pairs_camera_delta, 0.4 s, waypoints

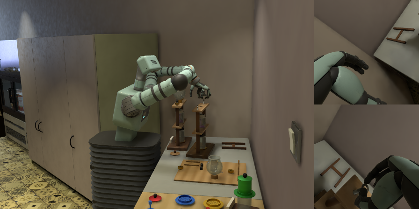R 294 -31 2066, 3 98 20, 98 1 -21, 5, tips 14 26 90, 15 49 91, 5 37 55. L 282 -62 2377, 2 98 19, -91 -6 42, 69, tips 13 1 104, 18 -80 105, 3 -79 105. Base. Camera 697, -3 -98 -20

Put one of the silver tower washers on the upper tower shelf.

R: position x=+0 y=+2 z=+0 grip=-5 thumb thumb_x=+0 thumb_y=+2 thumb_z=-1 index index_x=+0 index_y=-3 index_z=-1 middle middle_x=+0 middle_y=+0 middle_z=+0 | L: position x=+0 y=+0 z=+0 rotation rx=+0.1 ry=+0.0 rz=+0.0 grip=+1 thumb thumb_x=+0 thumb_y=+0 thumb_z=+0 index index_x=+0 index_y=+0 index_z=+0 | base forward=+0 left=+0 turn_left=+0.0
